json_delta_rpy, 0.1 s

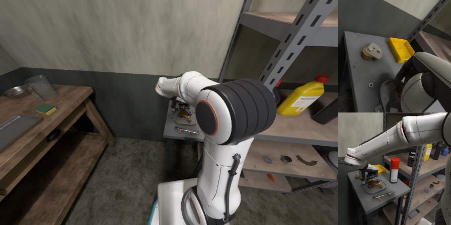R 607 -2 49, 2 1 -100, 48 -88 0, 4, tips 24 48 155, 25 85 157, 9 62 103, -14 57 91, -31 55 82. Base. Camera 22 146 616, 70 -9 -70, -13 -99 0

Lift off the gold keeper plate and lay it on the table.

{"arm": {"position": {"x": -11.2, "y": -7.2, "z": 4.4}, "rotation": {"roll": -0.4, "pitch": 0.0, "yaw": -3.7}, "ring": {"ring_x": 0.0, "ring_y": 0.0, "ring_z": 1.4}, "little": {"little_x": 0.4, "little_y": -0.6, "little_z": 1.5}}}
